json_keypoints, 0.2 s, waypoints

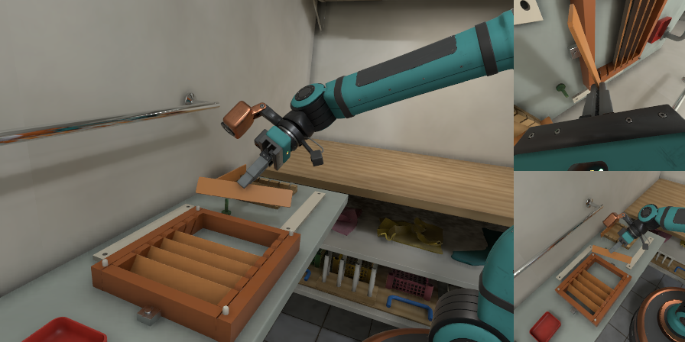R 508 172 106, 29 67 -68, -40 73 55, 3. Camera 96 704 345, 56 -77 -30, -80 -60 6
{"arm": {"points": [473.2, 91.7, 187.6, 512.9, 164.1, 99.8, 503.8, 180.6, 112.2]}}

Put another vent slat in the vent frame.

{"arm": {"points": [448.1, 135.2, 179.1, 492.3, 204.3, 91.0, 488.1, 219.6, 103.1]}}
